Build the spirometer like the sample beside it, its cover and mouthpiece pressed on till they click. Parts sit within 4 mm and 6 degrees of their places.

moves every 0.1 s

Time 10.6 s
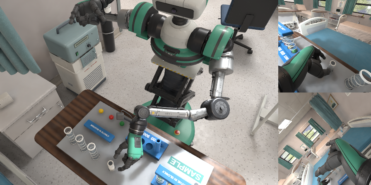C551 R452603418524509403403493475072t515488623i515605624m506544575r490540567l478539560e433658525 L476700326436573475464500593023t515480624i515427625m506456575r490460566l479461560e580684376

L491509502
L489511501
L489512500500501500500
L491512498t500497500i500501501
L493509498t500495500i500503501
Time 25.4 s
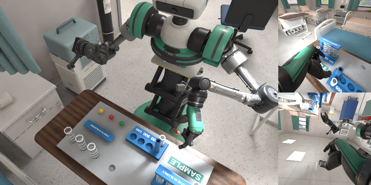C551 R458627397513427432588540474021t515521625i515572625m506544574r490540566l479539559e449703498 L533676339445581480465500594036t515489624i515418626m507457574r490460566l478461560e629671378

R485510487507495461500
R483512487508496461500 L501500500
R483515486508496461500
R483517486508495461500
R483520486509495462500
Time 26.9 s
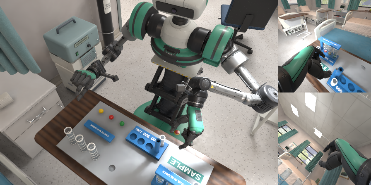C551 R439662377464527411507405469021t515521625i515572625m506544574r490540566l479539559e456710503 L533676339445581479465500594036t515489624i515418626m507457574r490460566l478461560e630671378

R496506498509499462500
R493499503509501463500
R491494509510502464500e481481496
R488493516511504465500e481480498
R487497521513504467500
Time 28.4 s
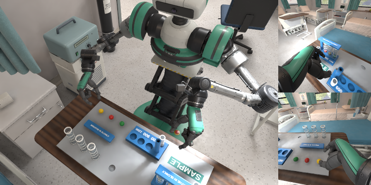C551 R445699399546576455430500428021t515521625i515572625m506544574r490540566l479539559e448700514 L533676339445581479465500594036t515489624i515418626m507457574r490460566l478461560e630671378

R503515497
R501507499
R500502500
hold
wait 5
R502502500
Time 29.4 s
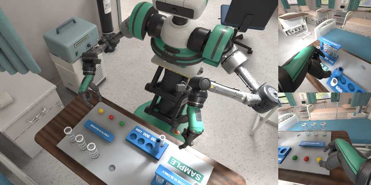C551 R446702398546577455430500428021t515521625i515572625m506544574r490540566l479539559e449701514 L533676339445581479465500594036t515489624i515418626m507457574r490460566l478461560e630671378

R505507498
R507512496
R508515495
R508517495
R507516494t499504500i500498500
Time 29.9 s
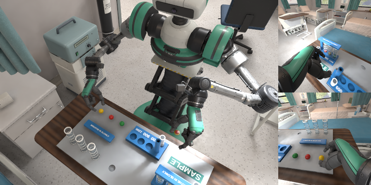C551 R449708396546577455430500428021t515521625i515572625m506544574r490540566l479539559e451704514 L533676339445581479465500594036t515489624i515418626m507457574r490460566l478461560e630671378

R505512495t499506500i500496500
R504509496t500506500
Rt500505500i500496500
Rt500505500i500496500
Rt500505500i500496500
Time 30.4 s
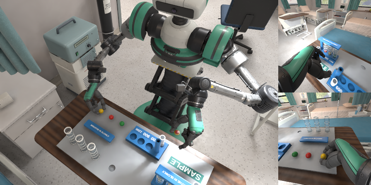C551 R451712395546577455430500428011t515529625i515567625m506543574r490540566l479539559e453706513 L533676339445581479465500594036t515489624i515418626m507457574r490460566l478461560e630671378

Rt500500499i500496500
Ri500495500
Rt500505499i500497499
Rt501511498i501494498m500500498r500500498l500500498
Rm500500497r500500497
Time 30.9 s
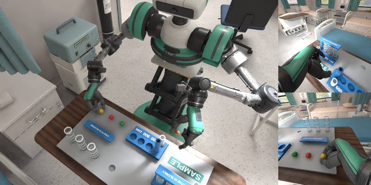C551 R451712395546577455430500428009t515530624i515564625m506544574r490540565l479539559e453706513 L533676339445581479465500594036t515489624i515418626m507457574r490460566l478461560e630671378

Ri501494498m500500497l500500497
R500497500i501493498m500500497r500500497
R501493499t500509498i501492498m500500497r500500497l501501498
R504486496m500500497l501501498
R509481492m500500497r500500497l501501498
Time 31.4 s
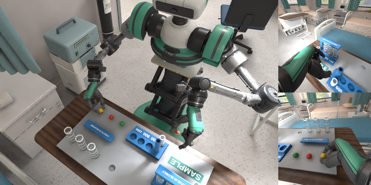C551 R451709394546577455430500428008t515531624i515564625m506544569r490540561l479540555e452705512 L533676339445581479465500594036t515489624i515418626m507457574r490460566l478461560e630671378

R518480484t501510497i501491497m500500497l500500498
R527482477i501490497m500500497r500501497l500500498
R535488470t501511497i502489497m500500497l500500498
R540493466m500500497
R543497463m500501498r499501499l500501499
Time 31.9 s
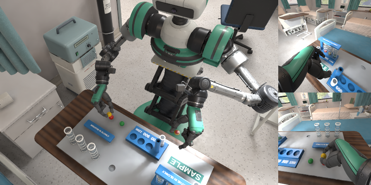C551 R465702382546577455430500428007t515532624i516564625m507544564r491541557l479540552e453707495 L533676339445581479465500594036t515489624i515418626m507457574r490460566l478461560e630671378

R544498463t501511497m500501498r499501499l500501499
R545499463500499499500t501512497i501488497
R545500464t501514496i501487496r500501499l500501499
R544500464500500500500t502515495i502485495
R541500466t502517494i503483494r500501499e520496463
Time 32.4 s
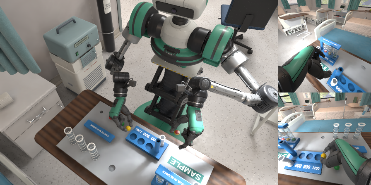C551 R488701363547577456431500428007t515532624i515564625m507545562r490542556l478542551e464709473 L533676339445581479465500594036t515489624i515418626m507457574r490460566l478461560e630671378

R535503471e509490471
R527506478e498487480
R516508487e494489490
R508510494t501512496i501488496e495494497
R503509498t500504499i500496499
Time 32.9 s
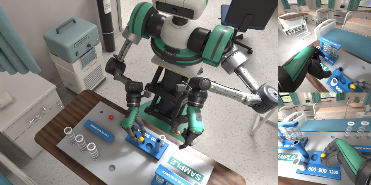C551 R500705353546577455430500428007t515532624i515564625m507545562r490543556l478542551e465704463 L533676339445581479465500594036t515489624i515418626m507457574r490460566l478461560e630671378

R501506499t500499500i500501500
Rt500499500i500501500
Rt500499500i500502500
Rt500498500i500502500
Rt500493500i500506500m500500502r500499502l500499501
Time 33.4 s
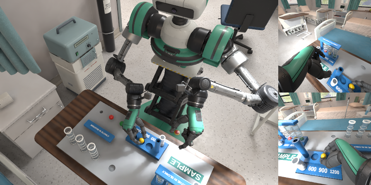C551 R500706352546577455430500428011t515530624i515567625m507545562r490543556l478542551e465704464 L533676339445581479465500594036t515489624i515418626m507457574r490460566l478461560e630671378

Rt500492500i500506500m500499506r500497503
Ri500503500m500498507r500498506l501498505
Rm500499507r500499504l500499503
R500499501m500500506r500500503l501499506
R499497502r500500502
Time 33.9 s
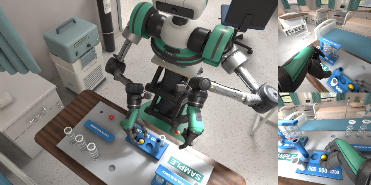C551 R500706352546577455430500428020t515522624i515571625m507543571r490540561l478540555e465704464 L533676339445581479465500594036t515489624i515418626m507457574r490460566l478461560e630671378

R497495504r500500502l501499504
R492491507r500500502
R488489512m500500501r500500502
R481488519r500500502
R475490525r500500502
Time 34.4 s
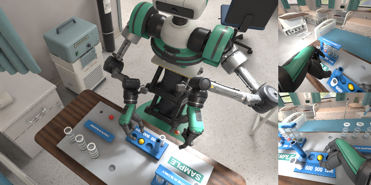C551 R495702357546576455430500428020t515522624i515571625m507543574r490540565l479539559e461704467 L533676339445581480465499594036t515489624i515418626m507457574r490460566l478461560e630671378

R468494531e477499532
R464497535e476497539
R462498537e477496543
R462499537e479494545
R462501536
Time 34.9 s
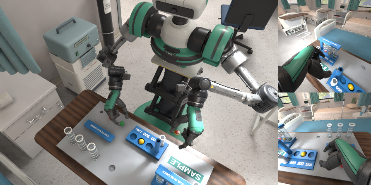C551 R477700375546576455430500428020t515522624i515571625m507543574r490540566l479539559e450703487 L533676339445581480465499594036t515489624i515418626m507457574r490460566l478461560e630670378

R463502534
R467506530
R471509524500500500500
R479509516
R486508510
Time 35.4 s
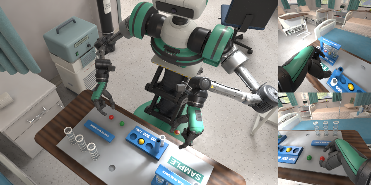C551 R462703389546576455430500428020t515522624i515571625m507543574r490540566l479539559e445698507 L533676339445581479465500594036t515489624i515418626m507457574r490460566l478461560e630670378

R493506504
hold
R500500500
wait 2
R501500500
R502502499
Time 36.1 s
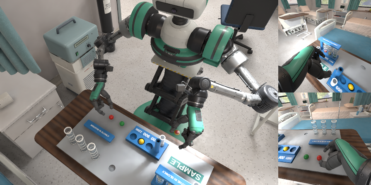C551 R460705390546577455430500428020t515522624i515571625m507543574r490540566l479539559e444698509 L533676339445581479465500594036t515489624i515418626m507457574r490460566l478461560e630671378

R503504498
R505508496
R506511494
R507512493
R507511493t500503500i500498500
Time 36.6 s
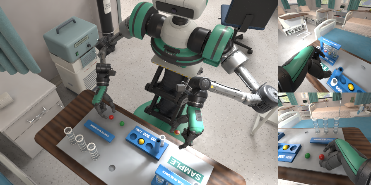C551 R463710387546577455431500428020t515522624i515571625m507543574r490540566l479539559e446700507 L533676339445581479465500594036t515489624i515418626m507457574r490460566l478461560e630671378

R505508495t500505500i500496500
R504506497i500496500
Rt500504500i500496500
Rt500504500i500496500
Rt500504500i500496500
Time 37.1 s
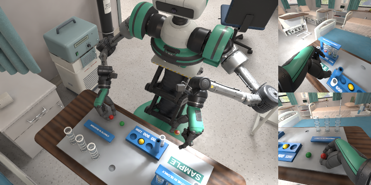C551 R464712386546577455431500428011t515529624i515566625m507543574r490540566l479539559e448702506 L533676339445581479465500594036t515489624i515418626m507457574r490460566l478461560e630671378

Rt500504500i500496500
Rt500499500i500499500
Rt500504499i500495499m500500499r500500499
Rt500509497i501491497m500500497r500500497l500500498
R500500500t501513496i502488496l501500497
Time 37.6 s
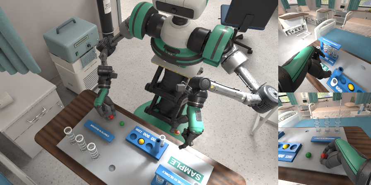C551 R464712386546577455431500428008t515530624i515564625m507543572r490540564l479539558e448702506 L533676339445581479465500594036t515489624i515418626m507457574r490460566l478461560e630671378

R500499500i502488496m500500497r500500497
R500497500t501513496i502488496m500500497r500500497l501501497
R501493500i502487496m500500497r500500497
R503487497m500500497r500500497l500500498
R507483493t501513496m500500497r500500497l500500498
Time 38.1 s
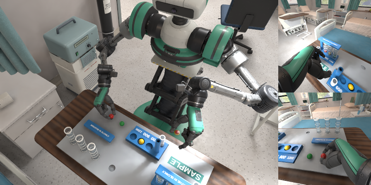C551 R465708385546577455430500428008t515531624i516563625m507544568r490540560l479540554e447701504 L533676339445581479465500594036t515489624i515418626m507457574r490460566l478461560e630671378

R514481487t501514496i502486496m500500497l500500498
R522482481m500500497r500501498l500501498
R530487473m500500497l500501498
R536492468t501515496m500501498r500501499
R539496465i502485495r499501499l500501499e516504455
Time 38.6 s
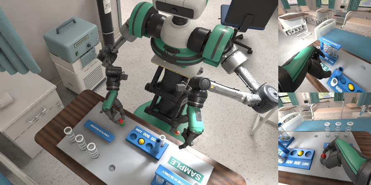C551 R478702373546577455430500428008t515531624i516563625m507544564r491541557l479541552e451704487 L533676339445581479465500594036t515489624i515418626m507457574r490460566l478461560e630671378

R541498465e518502456
R542500464t502516495i502484495m500501499r499501499
R542500464r500501499
R541500465500500500500r500502499
R539501468e520490465
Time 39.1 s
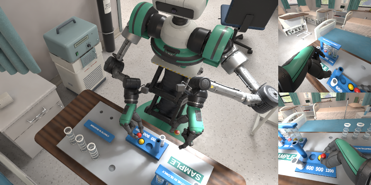C551 R499702354546577456430500428008t515531624i515563625m507545562r490543556l478541551e463704465 L533676339445581479465500594036t515489624i515418626m507457574r490460566l478461560e629671378

R532503473e510486473
R523506480e507490481
R513509488
R506510494t501512496i502488496
R502508498t501504499i501496499
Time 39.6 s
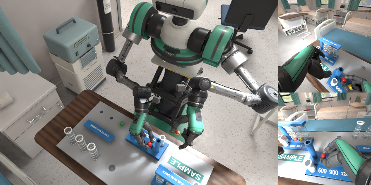C551 R508706346546577455430500428008t515531624i515563625m507545562r490543556l478541551e467700457 L533676339445581480465500594036t515489624i515418626m507457574r490460566l478461560e630671378

R500506500t500499500i500501500
Rt500499500i500501500
Rt500498500i500502500
Rt500498500i500502500
Rt500494500i500505500m500499502r500499501l500499501
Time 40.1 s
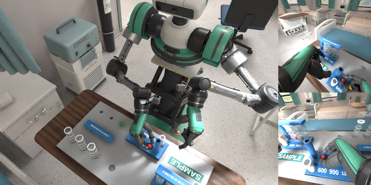C551 R508707346546577455430500428013t515528624i515567625m507545563r490543556l478541551e467701457 L533676339445581479465500594036t515489624i515418626m507457574r490460566l478461560e630671378

Rt500494500i500505500m500499505r500500503l500499504
Rt500495500i500504500m499499506r500499504l500499503
Rm499500506r500497504l501499506
R500499501m500500506r500498505
R499496502m500500505r500499505l501499504
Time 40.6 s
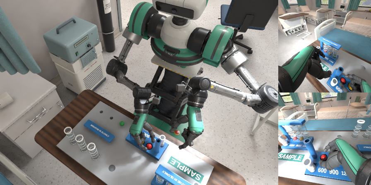C551 R508707347546577455430500428020t515522624i515572625m506544571r490540563l479539558e467701457 L533676339445581479465500594036t515489624i515418626m507457574r490460566l478461560e630671378

R496493505m500499503l500500502
R490489509m500500502r500500502l500500501
R484488516r500500502
R477489524r500500501
R471491530e476501527
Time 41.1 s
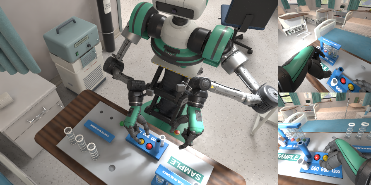C551 R501702354546577455430500428021t515522624i515572625m506544574r490540566l478539559e463701462 L533676339444581480465499594036t515489624i515418626m507457574r490460566l478461560e630671378

R466494536e473500535
R462497539e473500542
R461499540e475499546
R462502538e477497547
R465506534e481495545
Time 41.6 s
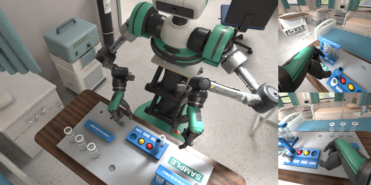C551 R482701374546577455430500428021t515522624i515572625m506544574r490540566l478539559e450701483 L533676339445581480465499594036t515489624i515418626m507457574r490460566l478461560e630671378

R470509527e486494539
R478509518e491495529
R486508510
R493505504
R498503501
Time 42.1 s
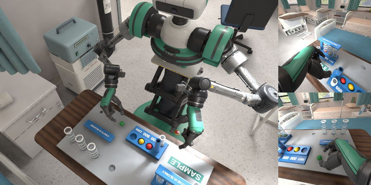C551 R473705381546577455431500428021t515522624i515572625m506544574r490540566l478539559e445699496 L533676339445581479465500594036t515489624i515418626m507457574r490460566l478461560e630671378

hold
hold
hold
R501502499
R503504498
R505508496
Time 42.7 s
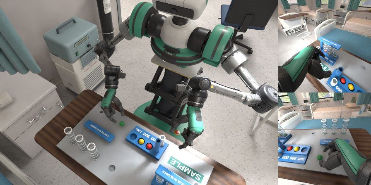C551 R474706380546577456430500428021t515522624i515572625m506544574r490540566l478539559e446700496 L533676339445581479465500594036t515489624i515418626m507457574r490460566l478461560e630671378

R506510494
R507512493
R506511494t500502500i500497500
R505508495t500505500i500495500
R503505497i500495500
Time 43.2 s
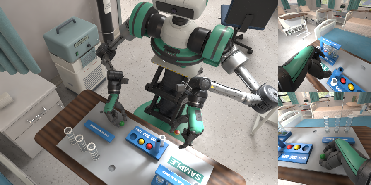C551 R477711377546577456431500428016t515525624i515568626m506544574r490540566l478539559e448702494 L533676339445581479465500594036t515489624i515418626m507457574r490460566l478461560e630671378

R502502499t500504500i500495500
R501501500t500504500i500495500
Rt500504500i500495500
Rt500504500i500499500
Rt500501500i500496499
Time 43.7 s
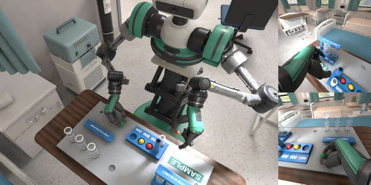C551 R477712377546577455430500428010t515529625i515565626m506544574r490540566l478539559e449703494 L533676339445581479465500594036t515489624i515418626m507457574r490460566l478461560e630671378

Rt500508498i501489497m500500498r500500498l500500499
Rt501514496i502483495m500500497r500500497l501500497
Rt501516495i503482494m500500497r500500497
Rt501517495i503482494m500500497r500500497l501501497
R500497500m500500497r500500497
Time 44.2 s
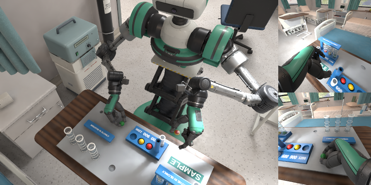C551 R477712377546577455430500428008t515530624i515563625m507544570r490540562l479540556e449703494 L533676339445581479465500594036t515489624i515418626m507457574r490460566l478461560e630671378

R501493500m500500497r500500497l500500498
R503487498m500500497r500500497l500500498
R506483494
R512481486m500500497r500501497l500501498
R517483479
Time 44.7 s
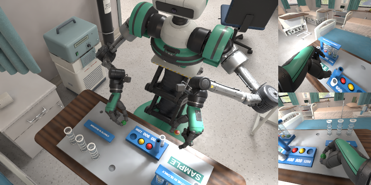C551 R481705373546577455430500428008t515530624i515562625m507544566r490540558l478541553e449702488 L533676339445581479465500594036t515489624i515418626m507457574r490460566l478461560e630671378

R521487472m500500497l500501498
R522493469
R519499471m500501498r500501499l500501499
R515505477e510499479
R509509486
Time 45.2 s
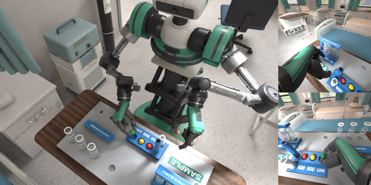C551 R490704359546577456430500428009t515530624i515562625m507545563r490542556l478542551e456702472 L533676339445581479465500594036t515489624i515418626m507457574r490460566l478461560e630671378

R504509494t501513496i502487496r500501500
R502507498t501504499i501496499r499500500
R501505500t500499500i500501500r500499500
Rt500499500i500501500r500499500
Rt500498500i500502500
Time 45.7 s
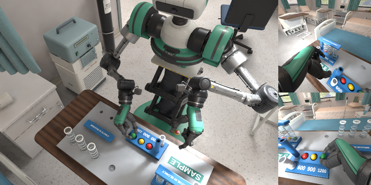C551 R491707358546577455430500428012t515528625i515564626m507545563r490541556l478542551e457703471 L533676339445581479465500594036t515489624i515418626m507457574r490460566l478461560e630671378

Rt500498500i500502500
R500500500t500495500i500506500m500500502r500500502l500499501
Rt500494500i500507500m500499505r500500504l500500503
Rm500500506r500499503l500499504
Rt500498500m499500506r500499506l501497504
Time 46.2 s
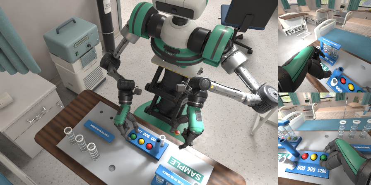C551 R491707358546577455430500428021t515522624i515572626m507545568r490540560l478541555e457703471 L533676339445581479465500594036t515489624i515418626m507457574r490460566l478461560e630671378

R500498501t500498500i499502500m499500505l501498504
R498496502t500495500i499504500m500499505l501499504
R494493505i500504500m500500502r500500502l500500502
R489489508m500500502r500500502l500500502
R481487511m500500501
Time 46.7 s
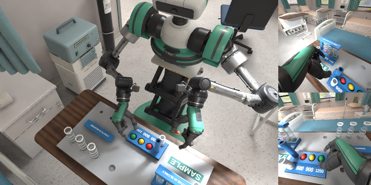C551 R487703360546577455430500428028t515517624i515576626m506544574r490540565l479539559e455702472 L533676339445581480465500594036t515489624i515418626m507457574r490460566l478461560e630671378

R470487514499500499500
R460489516
R452492518498500498500e479490530
R447494518
R445495518498500499500
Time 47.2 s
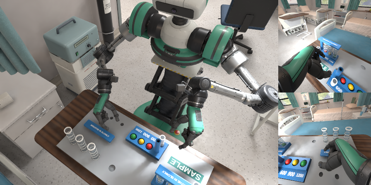C551 R465699369548575454430500428028t515517624i515576626m506544574r490540566l479539560e446698485 L533676339445581480465500594036t515489624i515418626m507457574r490460566l478461560e630671378

R446495518498500499500
R446495518498500498500
R445495517498501498500
R446496515498501498500
R448497509
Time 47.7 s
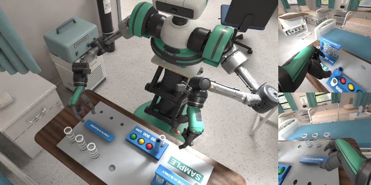C551 R437697377550571451430500429028t515517624i515576626m506544574r490540566l479539560e440692497 L533676339445581479465500594036t515489624i515418626m507457574r490460566l478461560e630671378

R450499499499500499500
R455501486
R464504474
R473506468
R483506471
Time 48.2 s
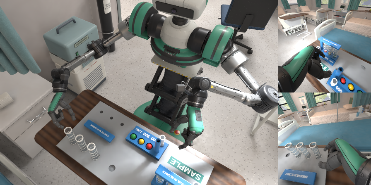C551 R418699367551571451431501428028t515517624i515576626m506544574r490540566l479539560e440689486 L533676339445581479465500594036t515489624i515418626m507457574r490460566l478461560e630671378

R491505479
R497503489
R500501496
hold
hold
